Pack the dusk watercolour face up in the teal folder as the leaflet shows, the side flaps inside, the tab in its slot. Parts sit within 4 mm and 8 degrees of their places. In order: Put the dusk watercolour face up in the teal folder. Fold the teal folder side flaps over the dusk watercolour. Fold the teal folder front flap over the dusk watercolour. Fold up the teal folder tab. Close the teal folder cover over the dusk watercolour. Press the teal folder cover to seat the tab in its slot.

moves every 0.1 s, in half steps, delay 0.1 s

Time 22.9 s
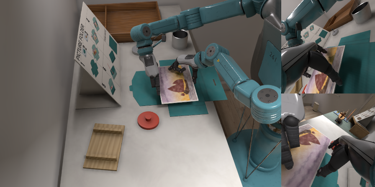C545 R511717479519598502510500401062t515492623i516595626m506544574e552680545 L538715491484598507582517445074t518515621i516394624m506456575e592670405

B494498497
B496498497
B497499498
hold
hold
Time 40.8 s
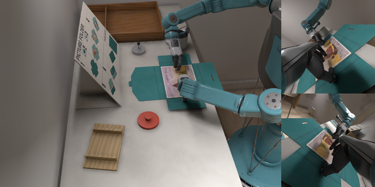C545 R536732522502597477510476403031t516515607i516578608m506543574e589685593 L540732481497597524510524403031t516485607i516422607m506456574e602680413

R500496506 L501502510
R498484510 L500494500
R498472510 L501482492
R499466508 L501466486
R499468508 L502460487
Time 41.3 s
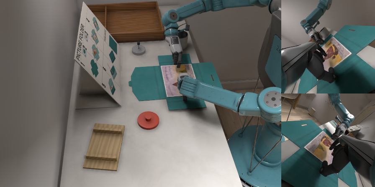C545 R536728523502597476510476403031t516515607i516578608m506543574e589684594 L540730481497597524510524403031t516485607i516422607m506456574e601679412

R500478506 L501470492
R500490503 L500484497
hold
hold
hold
R481504527511500501500 L485504468487500498500
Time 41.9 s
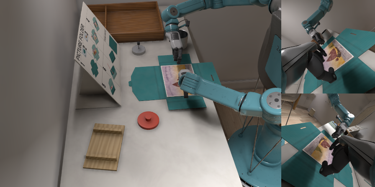C545 R536724524502597476510476403031t516515607i516578608m506543574e589682595 L540724480497597524510524404031t516485607i516422607m506456574e601676409

R463508555523500502500 L475508437476500497500
R461512568523500502500 L476512423477500498500
R472518566517500501500 L486518428485500497500
R486528549 L494528447492500499500
R494536526 L499536472
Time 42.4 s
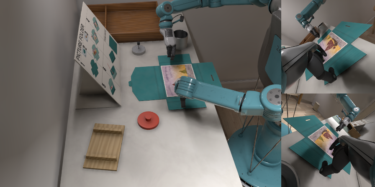C545 R529726536501599489510489401031t516515607i516578608m506543574e586680594 L536727467499599511510511401031t516485607i516422607m506456574e600672408

R498532510 L499530490
R500522500 L500518500
R500512494 L500510506
R501504492 L500506506
R499500493 L499502508
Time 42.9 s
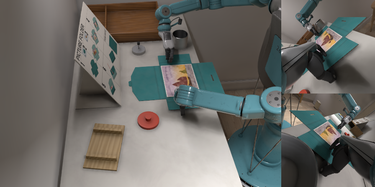C545 R528734541501600491510491401031t516515607i516578608m506543574e587682593 L536734462499600509510509401031t516485607i516422607m506456574e601675409

R500500494
R502500496 L500500506
R500500497
R500500497t500501500
Lt500499500
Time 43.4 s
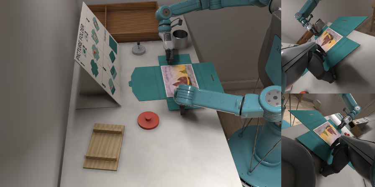C545 R528734540501600491510491401031t516515607i516578608m506543574e587682593 L536734463499600509510509401031t516485607i516422607m506456574e600675410

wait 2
R500498497 L500496503
R500494497 L500494503
R500490494t500502499 L501490504e496490495
R500488494 L500488506t500498499
R502484493t499502499 L499484508
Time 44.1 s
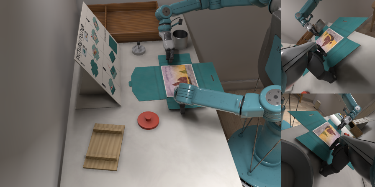C545 R528733539501600491510491401031t516515607i516578608m506543574e586682593 L536732463499600508510509401031t516485608i516422607m506456574e600674410

R501482492 L501482510
R501482489 L500480513
R501482486 L499480514
R501482483 L499482517
R501484480 L499484520
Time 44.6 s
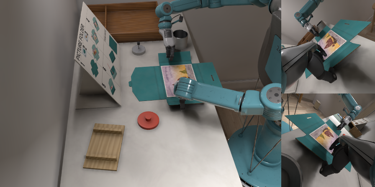C545 R528728537501600491510491401030t516515607i516578608m506543574e586680593 L536728465499600508510508401031t516485607i516422607m506456574e600672409

R503488479 L498486523t499498499
R505490478 L500488524
R502494477e496496498 L500492524
R502496477 L498496523
R501498483 L497502518t499500500
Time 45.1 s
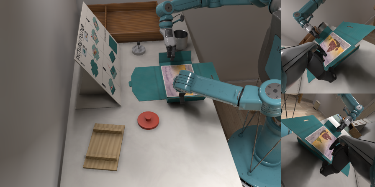C545 R529724532501600491510491401030t515516607i516578608m506543574e585680593 L535724470499600508510509401029t516483607i516422607m506456574e598670411

R501502489 L499504514
Lt500501500
R500502497 L500502503
R500500497
Rt500499500 Lt500501500
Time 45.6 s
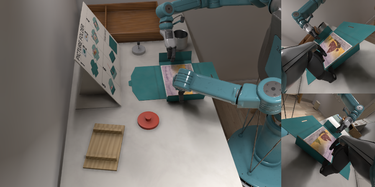C545 R529724530501600491510491401029t515516607i516578608m506543574e584680592 L535724472499600509510509401030t515484607i516422607m506456574e598670414

Rt501499500
hold
R500502503504500502500 L500502503495500512500
R498504504508500501500 L500504503488498526500t501500500
R500506503514500501500 L500504500484498527500e504484462
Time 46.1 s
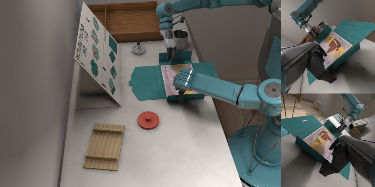C545 R529725531500600493510493401030t516516607i516578608m506543574e584680592 L535725472493600506510507401031t515485607i516422607m506456574e598670412

R500508500520500501500 L500508500479498521500
R500518500528500502500 L498516501472496513500
R500526497532500504500 L498524504470494505500
R500528494532500504500 L497526505470492499500
R501526492528500502500t499500500 L497526508472494498500e490502553
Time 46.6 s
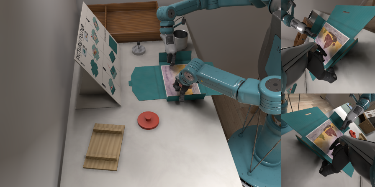C545 R529729531498599516510516402030t516515607i516578608m506543574e581679589 L534729472480596482514485402031t516485607i516422607m506456574e598665410

R500518487 L498520513t499500500e497512539
R501512483500500500500 L500514516500500500500
R503508485492500499500 L500508516508502501500t499499500
R501508486489500499500i500502501 L500508513511502501500
R501508492492500499500 L499508508i500497501
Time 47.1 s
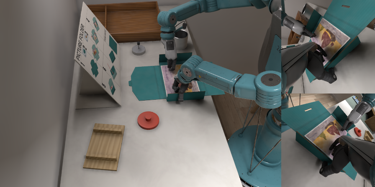C545 R529732529498598522510522403030t516515607i516576607m506543574e579681585 L533732474481595477515479403031t516485607i516424607m506456574e597667418

R502506496494500500500i500503501 L501506504504502499500
R501510502487500498500t500501500i499504501 L503510500513504500500
R500514506473498497500 L503514495525506502500t500498499i499497501
R499516508468500496500 L505516493533508501500i499497502
R499516508468500496500 L503516495533508501500
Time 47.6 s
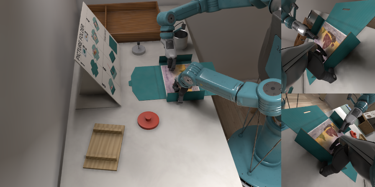C545 R529733528499600506511506401031t516515607i516578607m506543574e581682587 L533733475479597491512494401030t515484607i516421607m506456574e598671413

R500514506479500497500t500501499i499503501 L503514497520506501500
R498510501
R499506496508500501500t500502499i500501501 L500508506492498499500
R499502490521500503500 L499504508480496499500t501500500
R501500489524500503500i500500502 L499502511476496497500
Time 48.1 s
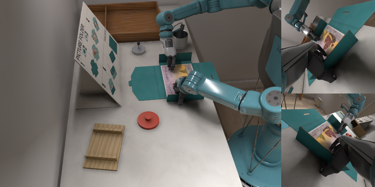C545 R529734528500600498511498401031t516515607i516580607m506543574e584684589 L534734475477597500511503401030t516484607i516421607m506456574e601676409

R501500489523500502500 L499502511476496497500
R501500489523500502500 L498500510476496497500
R502500487523500502500t499502499 L498500513476494497500t500499499
R503500485523500502500 L497500515477494498500i499496503
R503500482523500502500 L497498515479496497500i499495503
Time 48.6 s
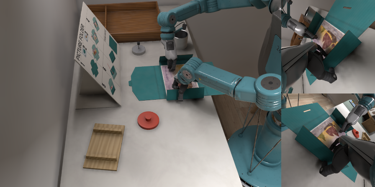C545 R529733527498599517510517402030t516515608i516576607m506543574e580682586 L533733476480596481514484402030t516485608i516424607m506456574e597669417

R503500479520500501500i499505503 L497500518480496499500i499494503
R502502477516500500500 L497502521483496499500t499498499
R502504477510500499500i498505502 L500504521487498498500
R501506480507498499500i498506502 L500506521i499494501
R501506486t499502498i498507501 L500506516
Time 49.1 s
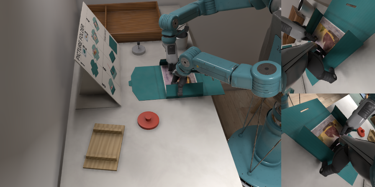C545 R529731523496595532509532406030t516515608i516576608m506544575e575682580 L533731479483592466517469407031t516485607i516423608m506456574e596665428

R502506493 L499506508499500498500
R500498506497500500500i498508501 L500500494
R499490520494500500500 L501494483500500500500
R498484523485500497500i499504501 L503488479510502502500i500497500
R499480520473500497500i500497499 L503484482523504502500i500501499
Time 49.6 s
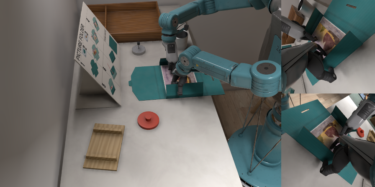C545 R529730525497595530510530405031t515518606i515584609m506544574e575682581 L533730479483592466517469407032t516483607i515417609m506456574e596665428

R500480518468500496500t500499500i501495499 L504484483527506501500i501504499
R499476517466500497500t501498501 L505486485527506498500
R498470510465500496500 L514488488526504493500t500501500
R500462503465500496500 L519488492524504488500
R503458497466500497500t500499500e515490521 L525488495521504482500
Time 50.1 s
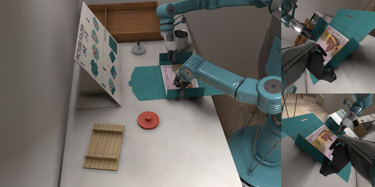C545 R529723527500600499511499401030t516516607i516579608m506544574e581680589 L535726476483598490512492401030t516483607i516421608m506456574e598668413

R503454495466500497500 L529488496519502479500
R504454489465500496500 L540490500517502480500t500501500
R506456482465500496500 L551490501515502484500e513510460
R505460478468500496500 L559490502512500492500
R505466478472500498500 L559492504507500496500
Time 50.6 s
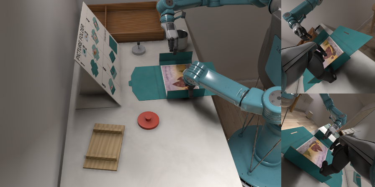C545 R530710523503595468510468406031t516515607i516579608m506544574e585679593 L546723476498600506510506401031t516484607i516421608m506456574e600672406

R503478482480500499500 L544496505504500499500
R502490490490500498500 L524498503
R502498496496500498500
hold
R500500500
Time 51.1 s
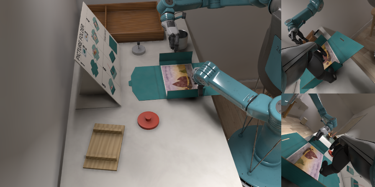C545 R531706519505590456509456411031t516515607i516579608m506544574e586681593 L554722477499600509510509401031t516484607i516421608m506456574e604673398

L500500500
hold
Rt500497503i500505502m500501503
Rt501485511i500521506m499510521
Rt501469511i502537503m498542539
Rt500458500i505542496m498573532
Rt498464490m499571512
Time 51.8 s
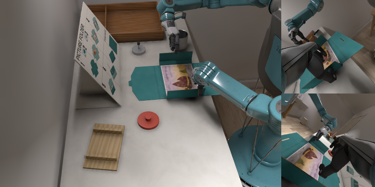C545 R531706519505590456510456411063t517500618i516601614m505555599e586681592 L554722477499600509510509401031t516484607i516421608m506456574e604673398

Rt497479488i503514494
Rt499492493m500520492
Rt500497496i501502499
Ri503494507
Ri502494507
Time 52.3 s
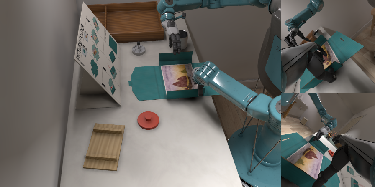C545 R531706519505590456510456411096t515464607i521630607m504629609e586681592 L554722477499600509510509401031t516484607i516421608m506456574e604673398

Ri501487509m500501500
Ri499482508
Ri499482508
Ri499485506
Ri499486505
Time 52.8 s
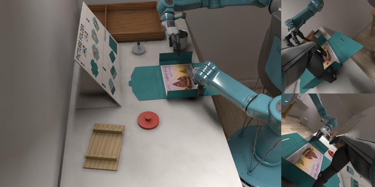C545 R531706519505590456510456411096t515464606i522610620m504631608e586681593 L554722477499600509510509401031t516484607i516421608m506456574e604673398

Ri499485504
hold
hold
R500516500 L500502494
R500532500 L502502490
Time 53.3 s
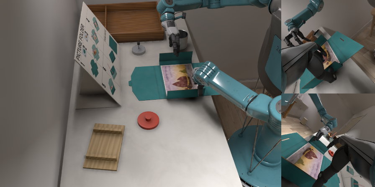C545 R531706519505590456510456411096t515464606i521591625m504631608e586681593 L554722477499600509510509401031t516484607i516421608m506456574e604673398

R500538497 L504504489
R500536494 L501504492
R501524483 L500502506
R502510469 L498500523
R504502459 L498500531
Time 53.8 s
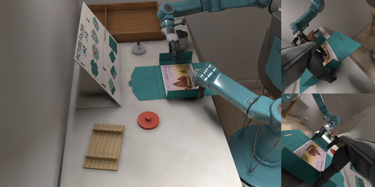C545 R531714518505590456509456411096t515464606i521591626m504631608e586685591 L555722476499600509510509401031t516484607i516421608m506456574e604674397

R504506459 L496500530
R504512462504500502500 L496500530
R503518466510500502500 L496502530
R502524469517500501500 L498506531
R502528472523500502500 L498510528
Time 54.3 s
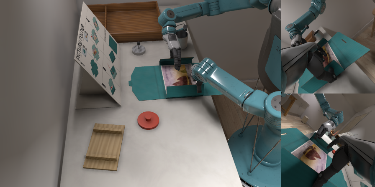C545 R532717508504591460510460409096t515463606i521591626m504631608e584688586 L554722484499600509510509401031t516485607i516421608m506456574e602674403

R503532476528500502500e479490484 L498516525
R503536482532500504500 L498520523t501500500
R501536486534500505500 L500522518
R501534489532500504500 L499522514e499504514
R500526494523500502500 L499516508
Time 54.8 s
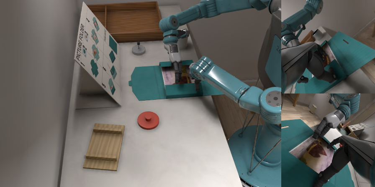C545 R533726503501599486511486402096t515463606i521591626m504630608e578686581 L553727490499600509510509401031t516485607i516421608m506456574e601676409

R500518497513500500500
R500510500506500500500 L500502500
R500506500
hold
Ri501500500 Lt499500500
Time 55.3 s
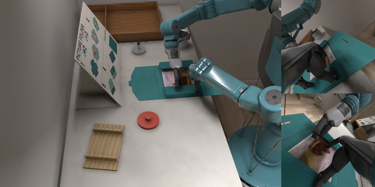C545 R533729502500600498511498401096t515463606i521591626m504630608e576686578 L553728491499600509510509401031t516484607i516421608m506456574e601676410

hold
hold
hold
Ri500500499 L499500498
Ri499500499 L499500496
L499498496
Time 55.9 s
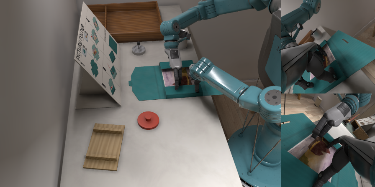C545 R533730502500600498511498401096t515463606i522591625m504630608e576686578 L553728491499600509510509401031t516484607i516421608m506456574e601676410

Ri499500501 L500492497
L505478496499500498500
Ri499498502 L506464495497500500500
Ri500499502 L505470496497500500500
Ri500499501 L503484497
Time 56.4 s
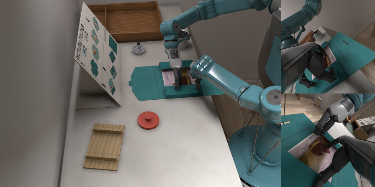C545 R533729502500600497511497401096t515463606i521590626m504631608e576686578 L554724490499600508510508401031t516484607i516421608m506456574e600674408

hold
R500508500503500500500i501504498m500498501
hold
hold
Ri500499500
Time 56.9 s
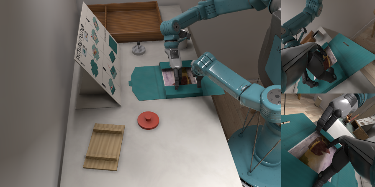C545 R533729502500600498511498401096t515463606i521591626m504631608e576686578 L554722489499600507511507401031t516484607i516421608m506456574e600672408

Ri499497500
Ri499495500 L500500500t500503503i499498503
Ri499494500 L509492489491510502500t500508510i499493511
Ri499494501 L520484475481522503500t500510515i499488517
L527480467477528504500t500512513i500488512
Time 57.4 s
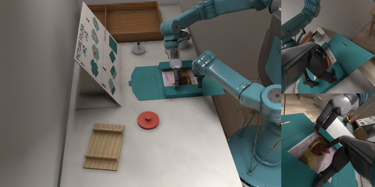C545 R533730502500600498511498401096t515463606i521590625m504630608e576686578 L556721488498600503505503400039t516490614i515415617m506456574e600671407

L528480465474530504500t501508507
L528480468474530504500t500505503
L528482468474530504500t501502501
L528482468477530504500e495462497
L528482468477528504500t499501499
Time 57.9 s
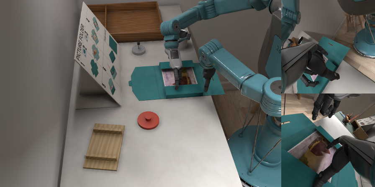C545 R533729502500600498511498401096t515463606i520589626m504630608e576686578 L564716478492598481478480404054t516500625i515406625m506456574e598663406

L529486475475528505500
L529492485475528508500t499500500
L530498495477530510500
L530502501478530511500
L531506508479528513500
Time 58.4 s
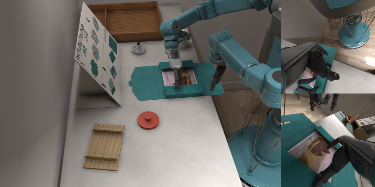C545 R533729502500600498511498401096t515463606i520588626m504630608e576686578 L571713473477591465457458420055t515501624i515406625m506456574e597655407

L531510515480528514500e493506532
L531514521480528514500e496530535
L531516521480528514500e496530538
L531516521482530516500e497528539
L531518521482528516500e500536540
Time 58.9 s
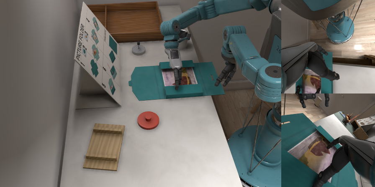C545 R533729502500600498511498401096t515463606i520588626m504630608e576686578 L579716477456579458445439443054t515500625i515406625m506456574e595657416

L523532517486522512500e506546534
L513546512489516509500e508552525
L500550506e512554514
L487542500e512550505
L473522497e508526501
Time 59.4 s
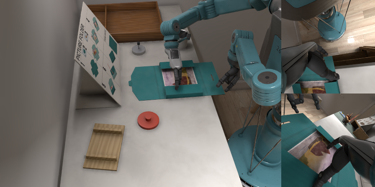C545 R533729502500600498511498401096t515463606i520588626m504631608e576686578 L582725480443571458443429458054t515500625i515406625m506456574e597670423

L468500496500502500500
L475482498
L487472500500500500500
L490466498502498499500
L487462498503498497500
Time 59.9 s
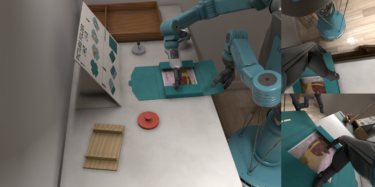C545 R533729502500600498511498401096t515463606i520588626m504630608e576686578 L576723480443571459443430458055t515500625i516404625m506456574e597671423

L480458496505496493500i500503501e493470492
L475456495506494489500i499503501e491456489
L467458492511490485500i499504501e491452487
L460462490514488483500e494458484
L453468488516486481500e497462484
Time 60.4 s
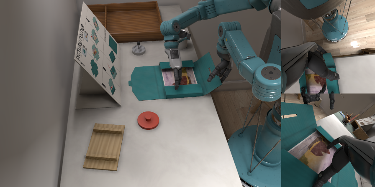C545 R533729502500600498511498401096t515463606i520588626m504630608e576686578 L572713479450577460440437452055t515500625i515405625m506456574e595662421

L447472487519484479500i500503501e498466489
L443482486521482479500e498478494
L443494486521480479500e500490500
L443502486523480480500e500502506
L446508486524480482500i500503500
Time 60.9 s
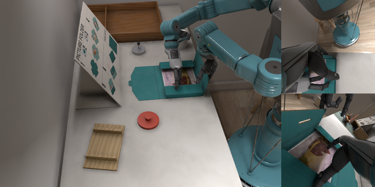C545 R533729502500600498511498401096t515463606i520588626m504630608e576686578 L557708475475592471439461431054t515500625i515406626m506456574e595655419

L456516485523478483500
L464524486521474485500i500502499
L470530486521472487500e503514495
Ri502505499 L474534488522470489500
Ri504507498 L478536487521470490500i499502500
